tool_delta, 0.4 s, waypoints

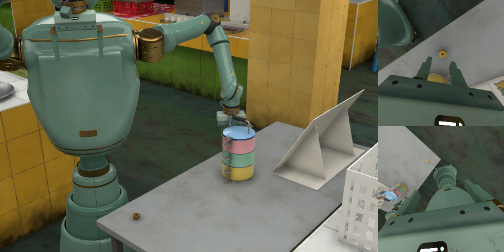R -317 333 1299, 0 100 0, -98 0 -19, 110. L 157 804 1715, -1 100 0, 100 1 8, 44. Base. Camera 1661, -1 40 92, 100 1 0

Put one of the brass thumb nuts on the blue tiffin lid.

R500500500 L503505560499501488500 B500500500
